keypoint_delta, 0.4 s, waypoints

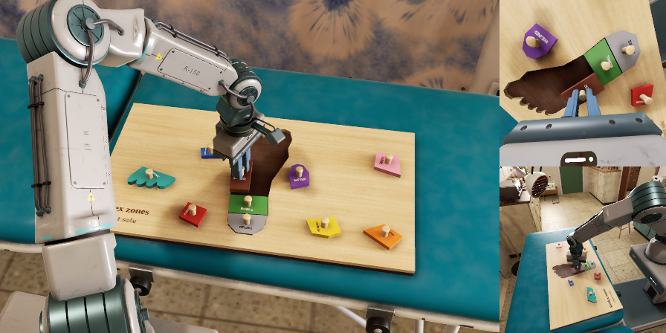R -33 957 858, 0 100 0, -56 0 -83, 13. Camera 1733, -1 74 67, 100 1 0

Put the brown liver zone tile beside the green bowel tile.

R500504500493500489507500511
